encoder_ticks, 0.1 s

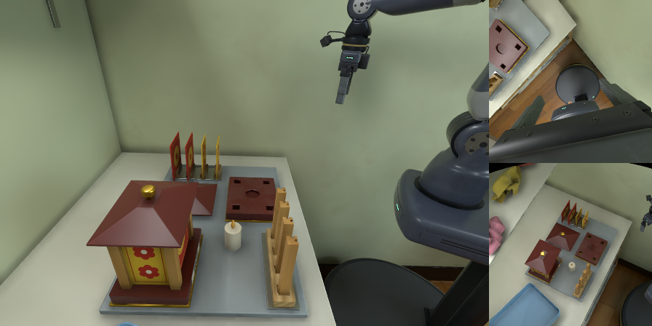R joints 3 7 94 0 79 -3, 397 -20 294, 0 0 -100, 0 -100 0, 110. Torso joints 469. Base. Camera 342 771 477, 36 -78 -50, -90 -44 4
2086,2125,3117,2048,2949,2010,110,469,0,0,2048

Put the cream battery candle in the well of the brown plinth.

2086,2126,3117,2048,2949,2010,110,469,27,8,2118
